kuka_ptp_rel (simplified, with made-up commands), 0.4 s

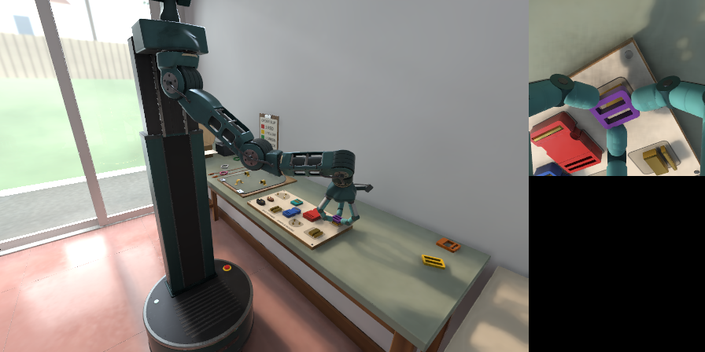R joints -30 46 52 43 -95 97, 504 338 26, -2 4 -100, 48 -88 -4, 32, tips 0 -25 137, 20 11 135, -22 13 136. Torso joints 607. Base. Camera 925 -283 463, -75 55 -36, 59 81 0

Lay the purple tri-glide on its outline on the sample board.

PTP_REL {A1 -0.01, A2 0.00, A3 -1.97, A4 -0.10, A5 1.46, A6 -1.34}
GRIP(17.4)
